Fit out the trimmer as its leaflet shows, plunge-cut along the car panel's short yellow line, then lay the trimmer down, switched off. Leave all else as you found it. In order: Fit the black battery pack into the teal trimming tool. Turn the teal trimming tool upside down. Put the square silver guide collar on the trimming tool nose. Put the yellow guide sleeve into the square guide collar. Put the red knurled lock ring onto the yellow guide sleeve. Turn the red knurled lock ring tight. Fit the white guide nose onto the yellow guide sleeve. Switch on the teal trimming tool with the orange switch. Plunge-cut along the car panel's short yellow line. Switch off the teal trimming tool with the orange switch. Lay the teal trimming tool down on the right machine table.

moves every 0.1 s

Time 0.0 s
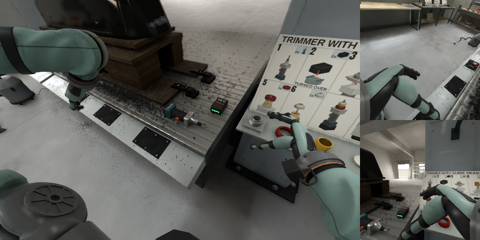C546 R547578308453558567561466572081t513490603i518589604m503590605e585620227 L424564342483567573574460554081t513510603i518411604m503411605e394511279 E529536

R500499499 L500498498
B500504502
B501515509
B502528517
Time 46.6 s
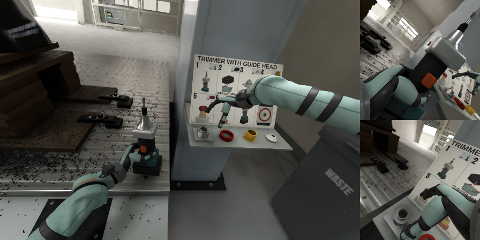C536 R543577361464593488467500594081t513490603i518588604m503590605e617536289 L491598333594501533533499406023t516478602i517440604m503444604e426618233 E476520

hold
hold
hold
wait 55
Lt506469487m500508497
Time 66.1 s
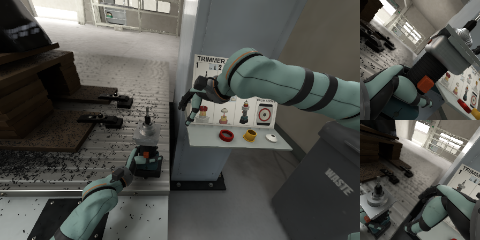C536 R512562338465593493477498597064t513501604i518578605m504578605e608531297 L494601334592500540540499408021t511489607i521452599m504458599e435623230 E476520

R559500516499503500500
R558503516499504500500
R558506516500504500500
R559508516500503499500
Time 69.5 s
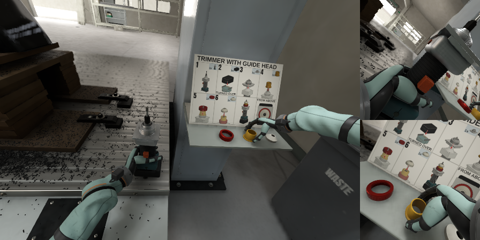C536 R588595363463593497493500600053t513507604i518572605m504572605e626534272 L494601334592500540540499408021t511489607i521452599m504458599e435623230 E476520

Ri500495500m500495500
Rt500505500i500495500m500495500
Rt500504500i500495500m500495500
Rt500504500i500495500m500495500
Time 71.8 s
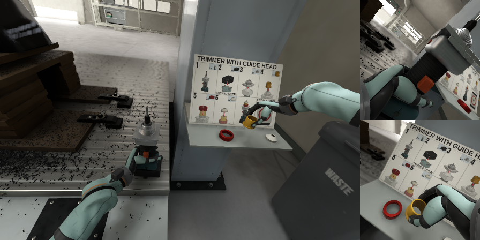C536 R579576360463593497491500600032t513517604i518561605m503562605e626531270 L494601334592500540540499408021t511489607i521452599m504458599e435623230 E476520

R456459485500498500500
R453461484500497500500
R451464484500497501500
R450467484500497501500
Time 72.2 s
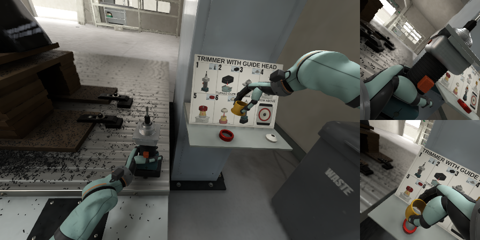C536 R559559354464593496488500599032t513517604i518561605m503562605e623531276 L494601334592500540540499408021t511489607i521452599m504458599e435623230 E476520

R448472483500497500500
R446478482500497500500e479496531
R443482482500497500500e475493532
R442485481500497500500
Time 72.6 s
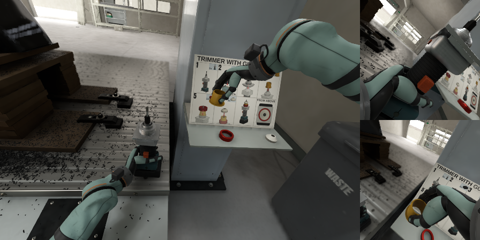C536 R533547346464593494483500599032t512517604i518561605m503562605e614530289 L494601334592500540540499408021t511489607i521452599m504458599e435623230 E476520

R442490481500497501500
R442491481500497501500
R442494481500497500500
R443497481501497500500
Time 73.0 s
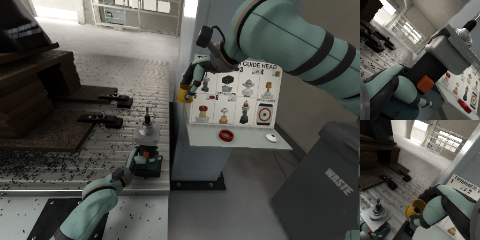C536 R508544338465593492479500598032t512517604i518561605m503562605e598526302 L494601334592500540540499408021t511489607i521452599m504458599e435623230 E476520

R449500483501497501500
R457502485500498501500
R469502489
R480501492500499500500
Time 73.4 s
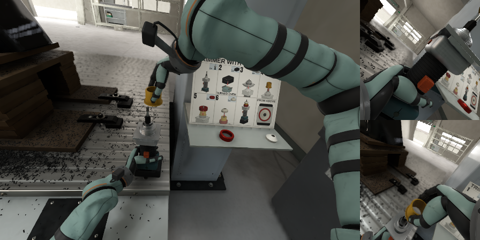C536 R489546332465593491476500597032t512517604i518561605m503562605e583523309 L494601334592500540540499408021t511489607i521452599m504458599e436624230 E476520

R490499495
hold
hold
hold
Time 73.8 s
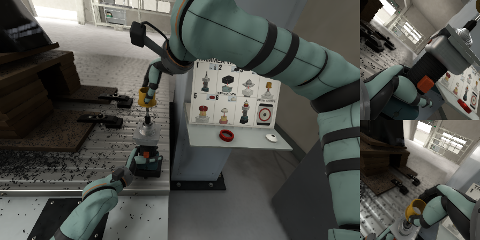C536 R486546331465593491476500597032t512517604i518561605m503562605e580523309 L494601334592500540540499408021t511489607i521452599m504458599e436624230 E476520

R500502498
R500507498
R500515498500500499500
R499522498
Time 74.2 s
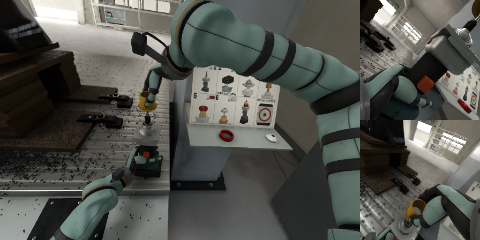C536 R487550331465593491476500597032t512517604i518561605m503562605e581525310 L494601334592500540540499408021t511489607i521452599m504458599e436624230 E476520

R499525498
R500526498
R500521499
R499515499
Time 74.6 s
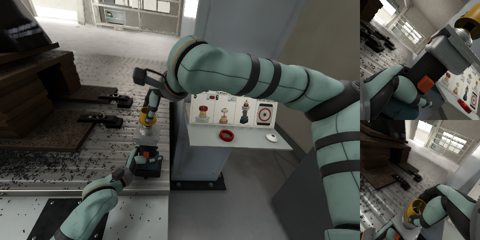C536 R487560331465593491476500597032t512517604i518561605m503562605e582529311 L494601334592500540540499408021t511489607i521452599m504458599e436624230 E476520

R499510498
R500507498
R500505498
R499502498
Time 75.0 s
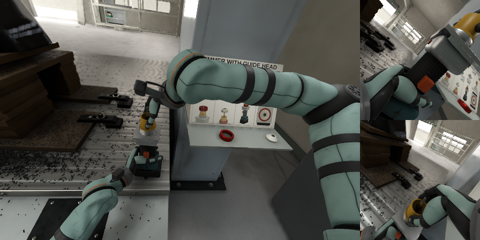C536 R487565331465593491476500597032t513517604i518561605m503562605e582531312 L494601334592500540540499408021t511489607i521452599m504458599e436624230 E476520

hold
R499501499
hold
hold
R500500498t502520495i499487497m501493499
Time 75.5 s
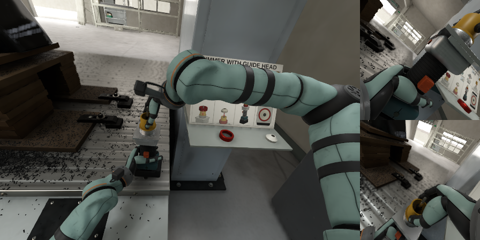C536 R486565331465593491476500597032t513517604i518561605m503562605e582531312 L494601334592500539539499408021t511489607i521452599m504458599e435623231 E476520

R499498498t500507499i500495499m500497500
Rt500499500i500501500m500501500
Rt500499500i500501500
Rt500499500i500502500m500502500
Rt500498500i500502500m500502500
R500498498t500494500i500506500m500506500
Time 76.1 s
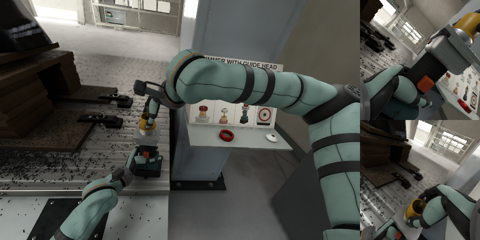C536 R486565331465593491476500597037t513514604i518564605m503564605e582531312 L494601334592500540540499408021t511489607i521452599m504458599e436624230 E476520

R500496498t500489500i500511500m500511500
R500491499t500485500i500515500m500516500
R502487499501499499500t500488500i500512500
R509483501502497498500m501507500
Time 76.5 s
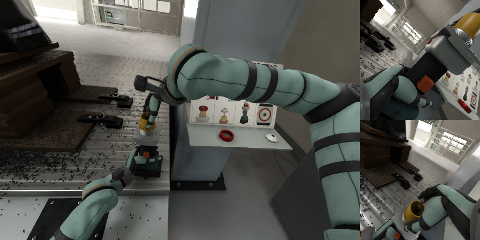C536 R487563331466593491475500597061t512503605i518576605m503577605e583530311 L494601334592500540540499408021t511489607i521452599m504458599e436624230 E476520

R518482504504493497500
R530485507506487495500
R540490511508482493500
R549497514510478491500
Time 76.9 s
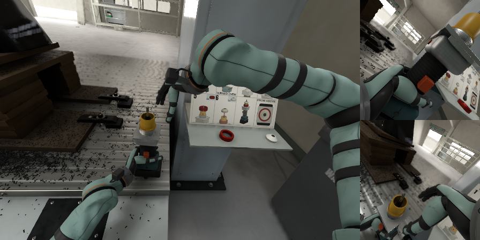C536 R500557335474596494457494590070t512498604i518580605m504581605e594531306 L494601334592500540540499408021t511489607i521452599m504458599e436624230 E476520

R554503515512475489500
R555508516512474489500
R555512516512474489500
R555516516512474489500
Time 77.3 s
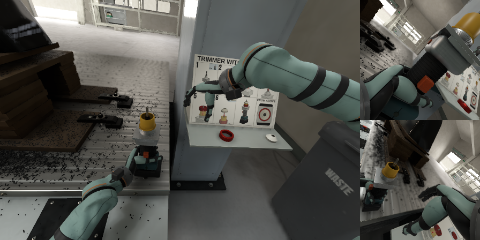C536 R524561343489599505425489566070t512498604i518580605m504581605e612534294 L494601334592500540540499408021t511489607i521452599m504458599e435624230 E476520

R554520515512474488500
R553522515512475489500
R551524514511476490500
R545524512510479490500
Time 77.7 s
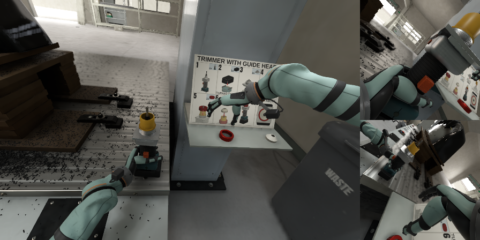C536 R548571351499598521405493532070t512498604i518580605m504581605e620534283 L494601334592500540540499408021t511489607i521452599m504458599e435623230 E476520

R538521510508482491500
R527515507506487494500
R516510503504492496500
R507504500502496497500
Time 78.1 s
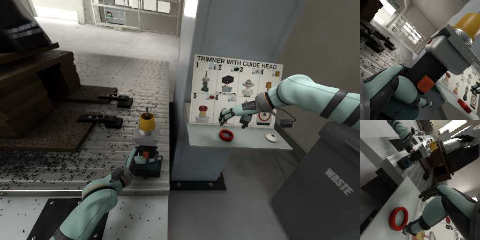C536 R560579355502596530401498512070t512498604i518580605m504581605e622533280 L494601334592500540540499408021t511489607i521452599m504458599e435623230 E476520

hold
hold
hold
R500503500t500501500m500499500
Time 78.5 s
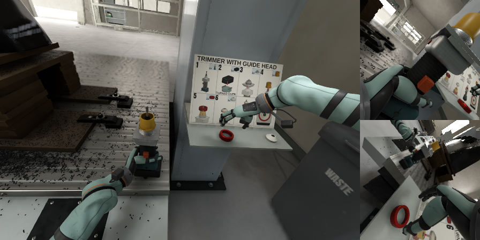C536 R562580356503595531401500510070t512498604i518580605m504581605e622533280 L494601334592500540540499408021t511489607i521452599m504458599e435623230 E476520

R500508502
R500516505
R500522507
R501522506
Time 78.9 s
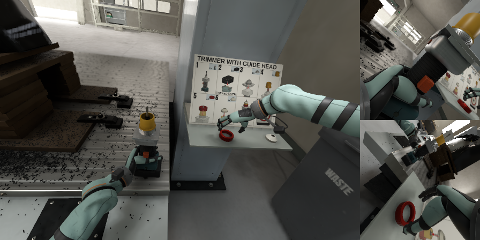C536 R562587358503595530401500510069t513499605i518580605m504580605e621535283 L494601334592500540540499408021t511489607i521452599m504458599e435623230 E476520

R500520505
R500515504
R500509502
R500505501
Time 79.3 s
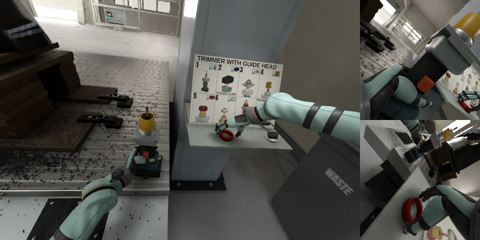C536 R562595361503595530401500510069t513499605i518580605m504580605e620538285 L494601334592500540540499408021t511489607i521452599m504458599e435623230 E476520

R500502500
R500500499
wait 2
Rt500503500i500497500m500497500
Rt500505500i500495500m500495500
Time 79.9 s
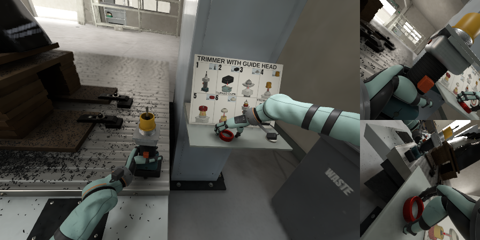C536 R562596361503595530401500510069t513499605i518580605m504580605e620538286 L494601334592500540540499408021t511489607i521452599m504458599e435623230 E476520

Ri500495500m500495500
Rt500504500i500495500m500495500
Rt500505500i500495500m500495500
Ri500495500m500495500
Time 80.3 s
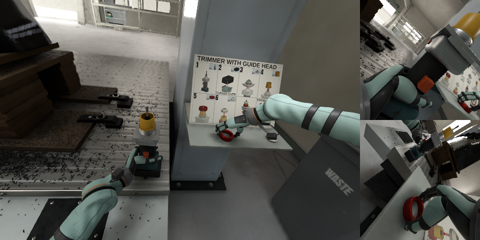C536 R562596361503595530401500510056t513505605i518573605m504573605e620538286 L494601334592500540540499408021t511489607i521452599m504458599e435623230 E476520

Rt500504500i500495500m500495500
Rt500499500i499500500m500495500
Rt500510500i499494500m500498500
Rt501521498i499488499m500495499
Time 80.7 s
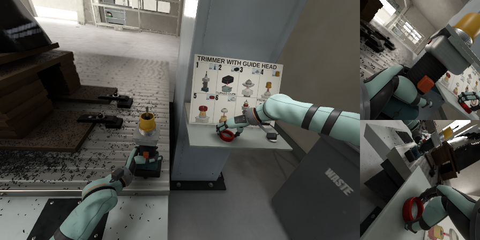C536 R562596361503595530401500510052t513505605i517571605m504570605e620538286 L494601334592500540540499408021t511489607i521452599m504458599e435623230 E476520

Rt502531495i500482498m500493498
Rt502529495m500491498
Rt502529494i500480497m500489498
hold
hold
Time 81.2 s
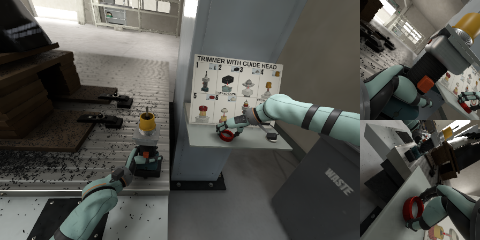C536 R562596361503595530401500510050t513508605i518571605m504570605e620538286 L494601334592500540540499408021t511489607i521452599m504458599e435623230 E476520

R499494498
R498488498
R495479497500499500500
R490469495500497500500
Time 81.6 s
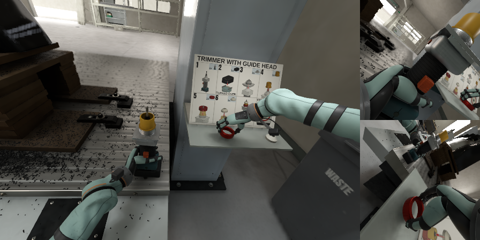C536 R561590360503595530400500509050t513508604i518571605m504570605e620537285 L494601334592500540540499408021t511489607i521452599m504458599e435623230 E476520

R483458492501495500500
R476451489500493500500
R469449486500491500500
R464450484500489500500
